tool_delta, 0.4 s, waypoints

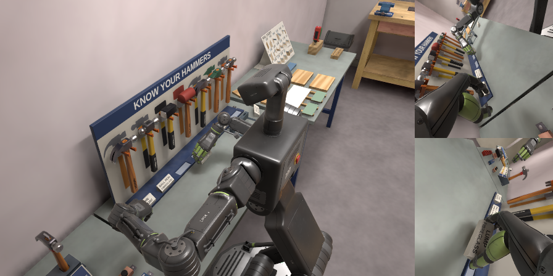R -40 1099 1238, -32 93 19, -52 0 -86, 96, tips 15 -7 124, 21 104 125, 4 102 125, -12 96 122, -28 96 106. L -272 986 736, -29 94 18, -54 0 -84, 29, tips 15 -25 124, 24 -69 125, 6 -69 125, -9 -40 66, -21 -39 59. Base. Camera 1186, -1 62 78, 100 2 0

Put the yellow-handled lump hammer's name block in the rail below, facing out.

R444564536500498501485t500529503i499482504m500486500r500500500l500501500 L500500500500500500499t500501500m500500500r500500500l500500500 B500500500
